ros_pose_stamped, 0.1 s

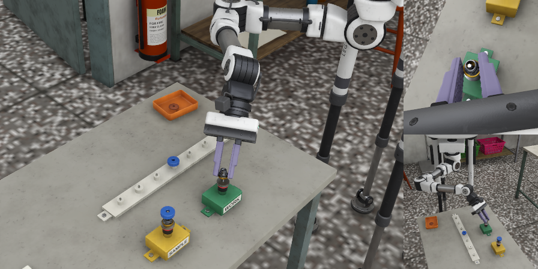R 799 241 89, 45 54 -71, 77 -64 0, 20. Base. Camera 1287 1010 909, -38 -68 -62, -89 46 4
pose: {position: {x: 0.7992, y: 0.2412, z: 0.0893}, orientation: {x: -0.837, y: -0.391, z: -0.347, w: 0.162}}
gripper: {position: 0.0204}
base: {forward: 0.0000, left: 0.0000, turn_left: 0.000}

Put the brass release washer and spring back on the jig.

pose: {position: {x: 0.7993, y: 0.2413, z: 0.0878}, orientation: {x: -0.837, y: -0.390, z: -0.347, w: 0.162}}
gripper: {position: 0.0000}
